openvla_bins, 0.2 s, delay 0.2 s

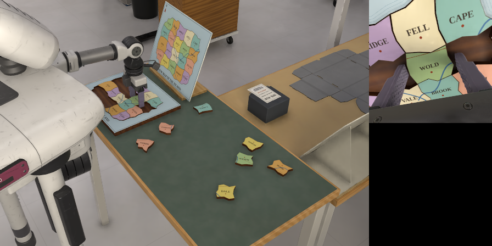R -184 -93 1641, 0 78 62, 51 53 -67, 69. Base. Camera 973, -1 -78 -62

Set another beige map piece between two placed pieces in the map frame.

130 123 122 128 125 126 160 128 128 128
